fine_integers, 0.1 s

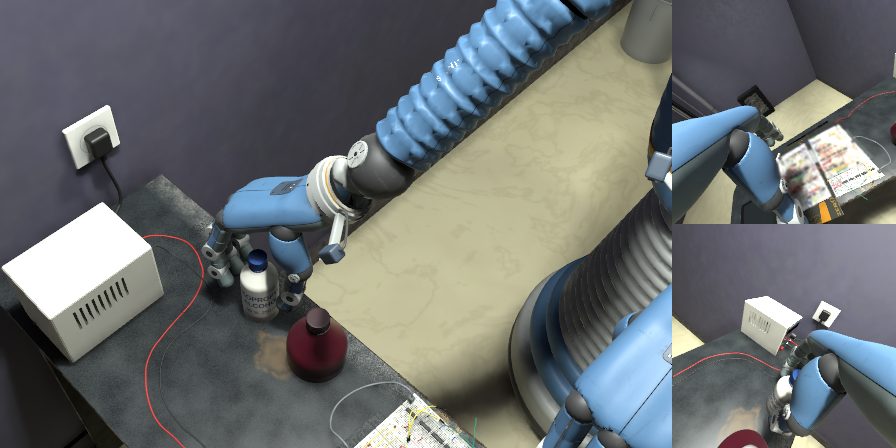R 792 -479 74, 17 4 -98, 26 -97 0, 71, tips 27 26 198, 37 123 200, 7 124 200, -22 124 194. L 767 -2 280, 0 0 -100, -100 0 0, 154, tips 26 17 196, 37 -167 199, 7 -168 200, -22 -169 194. Camera 1166 -15 982, -47 -40 -79, -69 73 4
79240,-47869,7399,-30815,-4085,-2756,7104,2672,2644,19816,3730,12320,19969,695,12355,19981,-2243,12424,19391,76719,-176,27982,22217,-22209,-43,15360,2643,1727,19639,3710,-16703,19850,708,-16765,19956,-2207,-16855,19366

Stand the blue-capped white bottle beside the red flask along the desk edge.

79251,-47908,9988,-30814,-4079,-2757,8846,2671,1803,19816,3730,13153,19969,695,13188,19980,-2243,13256,19390,76741,-192,27967,22218,-22210,-17,15360,2643,1727,19639,3711,-16703,19851,708,-16765,19956,-2207,-16855,19366
